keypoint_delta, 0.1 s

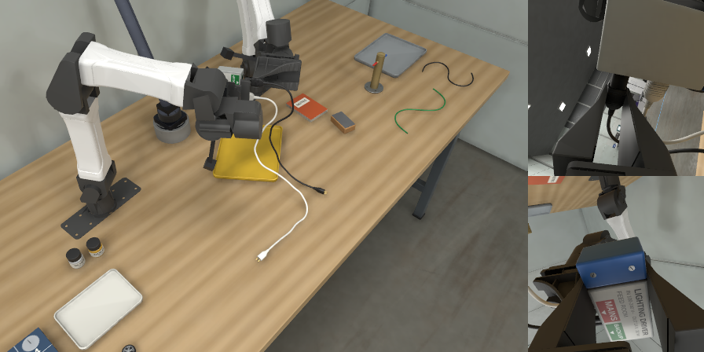R -80 649 793, 13 28 95, -99 -4 14, 55. L -19 586 810, -11 -28 -95, -8 96 -27, 19. Camera 865, 0 74 67, 100 0 0

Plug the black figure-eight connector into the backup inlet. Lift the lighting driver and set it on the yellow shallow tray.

R500500500490500502510501499 L498500500501490503499509498
